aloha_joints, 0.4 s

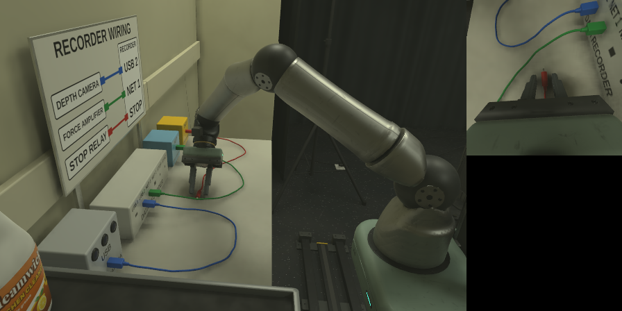R joints 14 54 -32 84 56 88 -153, 541 -187 18, 1 67 -74, 100 -2 0, 30. Torso joints 436. Base. Camera 367 643 537, 9 -90 -44, -99 -10 2
[0.240, 0.944, -0.559, 1.466, 0.975, 1.539, -2.674, 0.28, 0.436, 0.000, 0.000, 0.000]

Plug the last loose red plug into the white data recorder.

[0.241, 0.945, -0.558, 1.465, 0.975, 1.538, -2.674, 0.00, 0.436, 0.000, 0.000, 0.000]
